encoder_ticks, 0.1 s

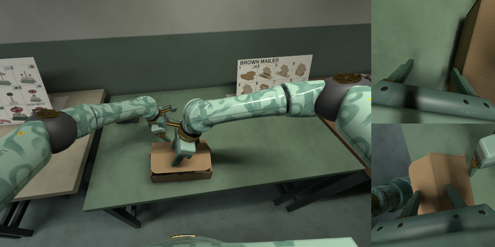R joints 85 20 -107 100 99 -59 6, 388 24 177, -4 37 -93, 100 3 -3, 60. L joints 73 11 -104 49 112 -52 -42, 571 58 76, 14 -33 -93, -99 -4 -14, 90. Torso joints 438. Base. Camera 113 -3 671, 64 -3 -76, -4 -100 0
3011,2272,828,3191,3178,1373,2111,60,2874,2175,861,2604,3326,1457,1572,90,438,0,0,2048

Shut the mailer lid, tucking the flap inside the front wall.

3002,2277,803,3245,2989,1396,2207,54,2875,2182,857,2618,3320,1462,1582,90,438,0,0,2048
